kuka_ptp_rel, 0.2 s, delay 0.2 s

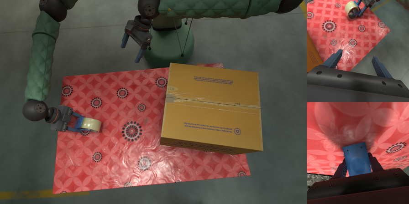R joints 63 51 -58 55 105 -80 100, 940 -575 780, 14 55 -82, -97 25 0, 57. L joints 91 11 -89 105 67 -64 45, 690 -293 973, 33 -47 -82, -82 -58 0, 90. Torso joints 587. Camera 1164 -222 1638, -33 1 -94, 9 100 -2

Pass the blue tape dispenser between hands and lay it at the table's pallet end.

R: PTP_REL {A1 0.13, A2 -0.17, A3 -0.06, A4 -0.34, A5 0.02, A6 -0.34, A7 -0.01}
R: GRIP(89.9)
